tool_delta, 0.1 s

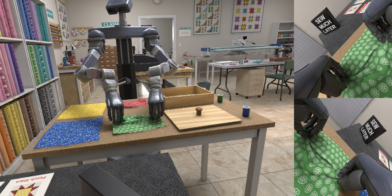R -152 333 791, 0 100 -1, 41 -1 -91, 0, tips 15 39 125, 21 52 126, 4 51 127, -12 47 122, -28 49 109. L 15 332 808, 0 100 -3, 10 3 99, 2, tips 16 -40 122, 21 -55 124, 4 -60 124, -12 -55 121, -27 -56 109. Base. Camera 360, -1 28 96, 100 5 0

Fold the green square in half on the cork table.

R499500492t501515495i499492497m501495498r500500500l500500500 L500500493499500500498t500497500i500502499m500500499r500501500l500500500 B500500500
